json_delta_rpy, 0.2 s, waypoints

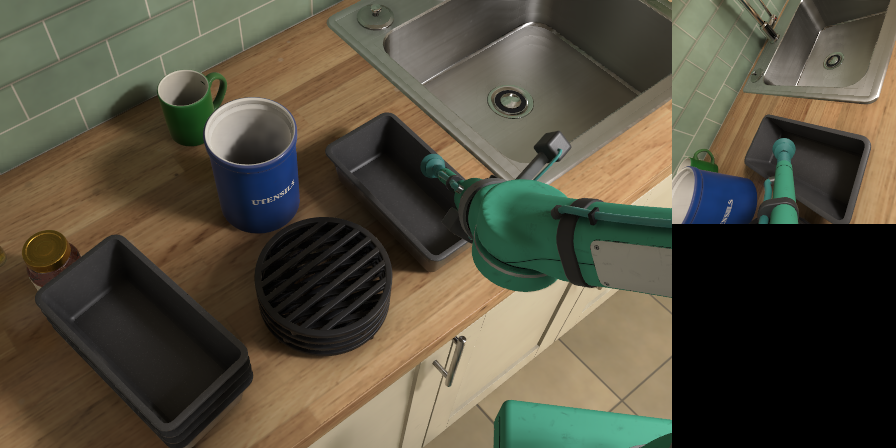R 428 316 141, 74 25 -62, -12 -86 -49, 40. Camera -198 359 911, 56 8 -83, 13 -99 0

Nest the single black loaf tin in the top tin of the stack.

{"arm": {"position": {"x": 9.8, "y": 9.0, "z": -22.7}, "rotation": {"roll": 3.0, "pitch": -0.2, "yaw": 1.5}}}
